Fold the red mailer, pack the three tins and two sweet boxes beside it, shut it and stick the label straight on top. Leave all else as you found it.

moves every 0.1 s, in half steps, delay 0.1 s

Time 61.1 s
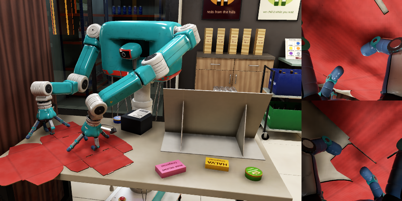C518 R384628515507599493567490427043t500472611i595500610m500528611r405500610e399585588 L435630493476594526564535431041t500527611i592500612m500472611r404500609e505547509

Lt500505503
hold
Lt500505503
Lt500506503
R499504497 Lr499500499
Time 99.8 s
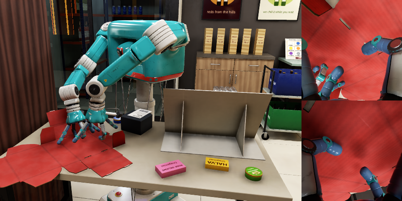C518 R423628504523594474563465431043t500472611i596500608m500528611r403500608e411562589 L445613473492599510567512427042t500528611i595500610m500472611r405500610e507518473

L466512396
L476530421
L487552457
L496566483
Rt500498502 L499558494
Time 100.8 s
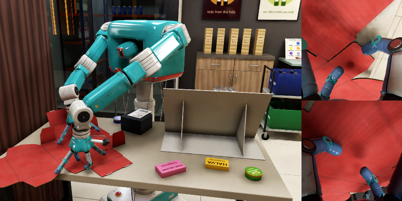C518 R423628504523594474563465431043t500472612i596500608m500528611r403500608e412561588 L439630453493599508567511427042t500528611i595500610m500472611r405500610e496540481

R502518501 L498508496
R502522501 L497516493
Rt500497502 L497520498
L494518501
L493510503
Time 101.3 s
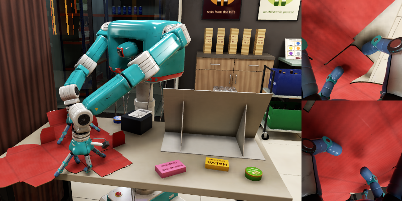C518 R423628504523594474563466431043t500472611i596500608m500528611r403500608e412561588 L438633453493599508567511427042t500528611i595500610m500472611r405500610e493544484

Rt500498502 L494506506
L493504507t500501501
L490504508502500501500i501500499
L494498506507500507500t500501502i502500498
L495492504513500513500
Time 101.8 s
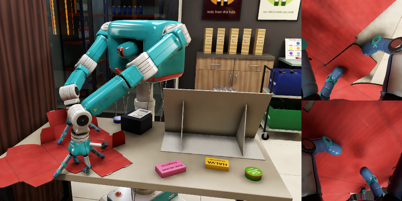C518 R423628504523594474563466431043t500472611i596500608m500528611r403500608e412561588 L437633453493599508568510427043t500529610i595500610m500472611r405500610e492544484

L499488502517500515500
L499484502517502515500t500497500
L496478502513502513500
Rt500499502 L492474505511500509500t500495499e514484490
L489470510t500495498e508474486
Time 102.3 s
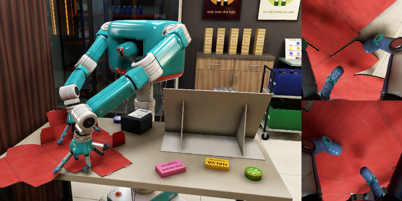C518 R423628504522594474563466431043t500472611i596500608m500528611r403500608e412561588 L436629454481596521565528429046t500532613i595500610m500472611r405500610e499543480

L483466516503500502500t500494497e506470487
L477464521502500501500t500493497
L472466530499500497500t500492497
L464472539494500494500t500491497
Rt500499502 L462482542491500492500
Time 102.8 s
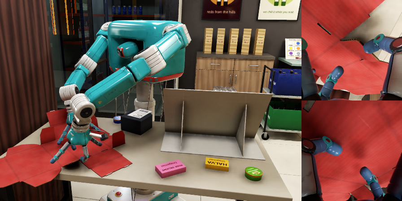C518 R423628504522594474563466431043t500472611i596500608m500528611r403500608e412561588 L433619458481596520565527429043t500529610i595500610m500472611r405500610e499533477

L472494530
L489504510499502497500t500500503
Lt500503504
Lt500505505
Lt500506506
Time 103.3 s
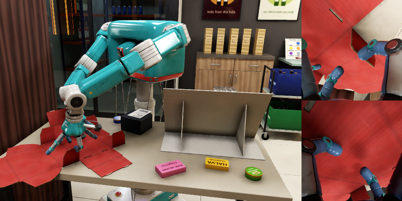C518 R423628504522594474563466431042t500473611i596500608m500528611r403500608e412561588 L429617463485597516566522428036t500521607i595500610m500472611r405500610e496531478

L488506511498500496500t500507507
L473506528493500493500t500508507
L463512541493500493500t500509507
L461522540496500495500t500510507
L468530532t500511506
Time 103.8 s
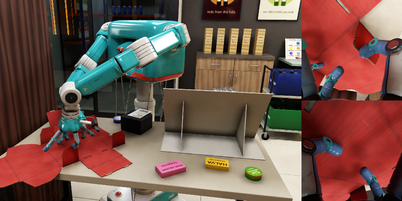C518 R423628504523594474564466431042t500473611i596500608m500528611r403500608e412561588 L423616469488599512566517427038t500524610i595500609m500472611r405500610e489531483

L474532526
L476528523498500499500t500501500e469520528
L478532520497500498500t500499499
L482534514t500497498
L489538510t500497498
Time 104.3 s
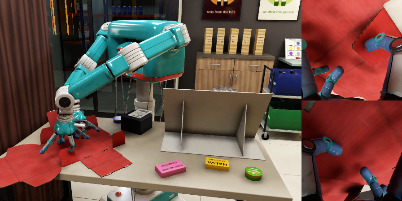C518 R423628504523594474563466431042t500473611i596500608m500528611r403500608e412561588 L416625476490599510567514427047t500533614i595500609m500472611r405500610e481538490

L495534504t500497498
L497530501t500497498
L497524501500500500500
Lt500499502
L498492503
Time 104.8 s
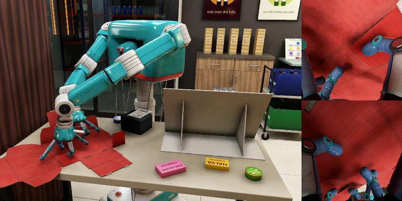C518 R423628504522594474564466431042t500473611i596500608m500528611r403500608e412561588 L416631476491599509567513427042t500528608i596500609m500472611r405500610e479543494

L501454498t500500505
L512424484t500500503e526430450
L523412474t500500501e535420451
L520438479t500500499
L508472491i501500499
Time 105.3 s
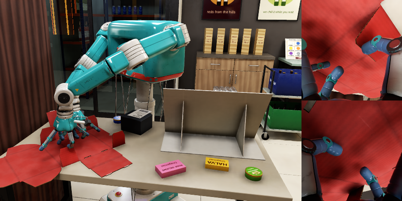C518 R423628504522594474563466431042t500473611i596500608m500528611r403500608e412561588 L418618474490599509567514427042t500528612i596500609m500472611r405500610e485530485

hold
L498500496
hold
hold
hold
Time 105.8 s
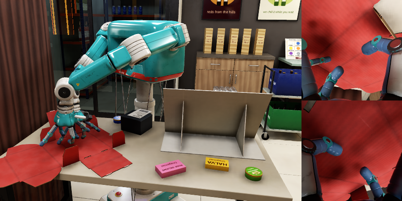C518 R423628504523594474563466431042t500473611i596500608m500528611r403500608e412561588 L419614473490599510567514427042t500528611i595500610m500472611r405500610e486527484

hold
L521496489
L545492481499500497500
L572492472498500496500
L593498464496500495500e574462461
